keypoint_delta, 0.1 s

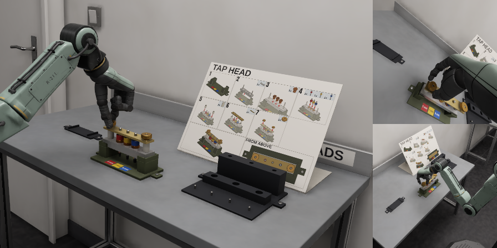R -189 338 1108, 0 100 1, 63 0 78, 10, tips 3 35 149, 36 73 150, 9 54 84, -14 50 74. Camera 453, 2 29 96, 100 -6 0

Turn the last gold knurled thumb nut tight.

R500500500506500508494500492t501509500i500492499m500500499r500500500
